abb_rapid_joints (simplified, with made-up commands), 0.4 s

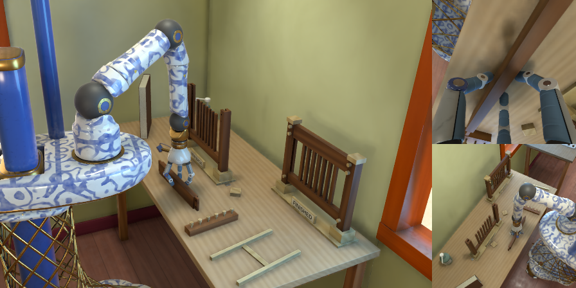R joints -30 56 0 121 1 3 16, 364 175 734, 0 0 -100, 97 22 0, 44, tips 0 -30 147, 26 15 147, -26 15 147. Torso joints 591. Base. Camera -12 -1296 1635, 30 85 -44, 95 -32 4
MoveAbsJ [-30.3,56.5,-0.2,121.0,0.8,2.7,16.4], v10, fine, tool0;
g_MoveTo 43.6;
Set_thumb [0.0,-29.9,146.9];
Set_index [25.9,14.7,146.9];
Set_middle [-25.7,15.0,146.9];
Set_torso [591.0];
Set_base [0.0,0.0,0.0];

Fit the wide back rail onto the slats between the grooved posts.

g_MoveTo 14.6;
Set_thumb [0.0,-17.1,146.1];
Set_index [14.9,8.6,146.1];
Set_middle [-14.7,8.6,146.1];
Set_base [0.0,0.2,0.0];
